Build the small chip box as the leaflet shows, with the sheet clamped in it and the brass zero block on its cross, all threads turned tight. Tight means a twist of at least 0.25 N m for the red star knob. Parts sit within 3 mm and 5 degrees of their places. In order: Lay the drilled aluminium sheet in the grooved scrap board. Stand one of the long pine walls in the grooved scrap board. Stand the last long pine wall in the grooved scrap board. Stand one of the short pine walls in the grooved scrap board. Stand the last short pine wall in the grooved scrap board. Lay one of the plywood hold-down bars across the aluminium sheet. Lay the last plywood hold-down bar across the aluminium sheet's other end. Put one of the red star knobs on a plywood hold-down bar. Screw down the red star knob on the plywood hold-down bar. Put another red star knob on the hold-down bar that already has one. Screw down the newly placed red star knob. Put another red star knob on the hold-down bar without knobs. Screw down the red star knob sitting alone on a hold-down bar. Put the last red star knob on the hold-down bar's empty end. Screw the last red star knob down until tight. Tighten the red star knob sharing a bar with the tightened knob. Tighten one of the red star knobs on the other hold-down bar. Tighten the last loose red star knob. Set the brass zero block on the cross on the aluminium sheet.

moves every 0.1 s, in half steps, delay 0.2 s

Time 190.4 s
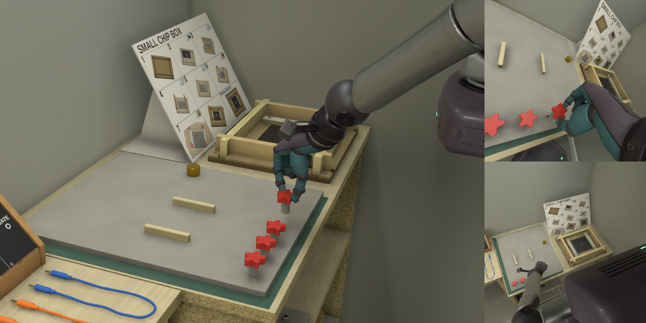C524 R530633522500600500445500583011t516528624i516564625m507544569r490540561l479540555e598522458

R544490653502494499500t501514497i502487496m500500497l500501498e368390685
R546496652500492500500t501516496i502486496m500500497e381418692
R547498649500492500500t502518495i503484495m500501498r499501498e398442696
R548498651498492501500t502519494i503481493l500501499e417458700
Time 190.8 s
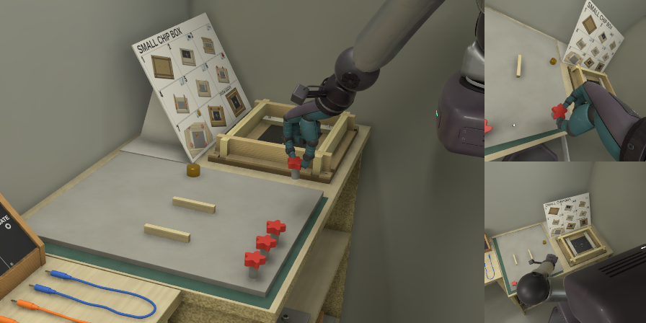C524 R536626543500600500443500582011t515528624i515563625m507544565r490541558l479540552e582502480

R549498655498492501500t502519494i503480493m500501499
R552498662501492502500r500502499
R554498666500492500500t502517495i503482494
R555498670500494500500t502518495i503481494
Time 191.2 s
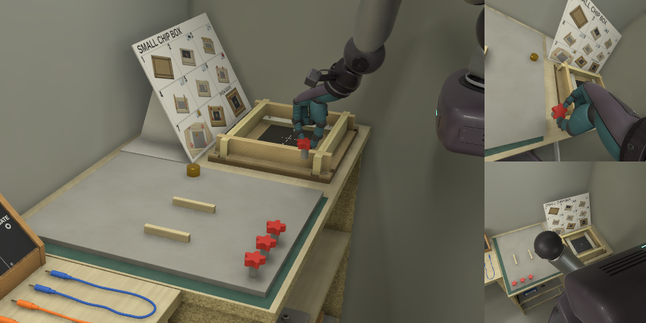C524 R543626567501600500439500579010t515529624i515563625m507545563r490542556l478542551e567494512

R556498671500494500500t502519494i503480493
R557498673500494500500e536504671
R557498673500492500500e548510657
R559498673500492500500
